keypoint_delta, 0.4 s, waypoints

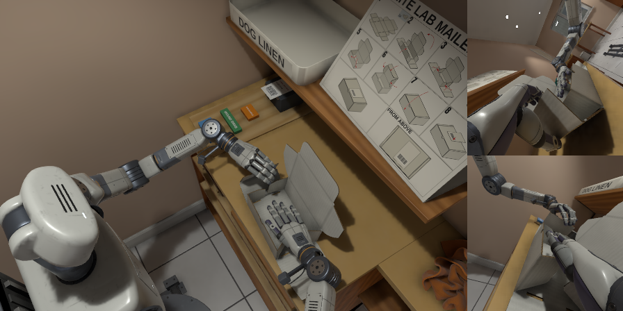R 62 1088 456, -29 88 38, -28 -45 85, 28, tips 53 105 74, 27 143 97, 4 153 102, -17 142 101, -40 123 85. L 16 1005 634, 67 69 -28, -35 62 70, 86, tips 15 5 124, 21 -96 126, 4 -96 125, -12 -96 122, -28 -96 107. Base. Camera 1894, -6 81 58, 100 8 0

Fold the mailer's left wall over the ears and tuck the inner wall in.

R502515499495498502496497502t498500500i500500501m500499500r499503496l500499500 L520492471500496498494516513t505487502m500501500r500501500l500501501 B500500500
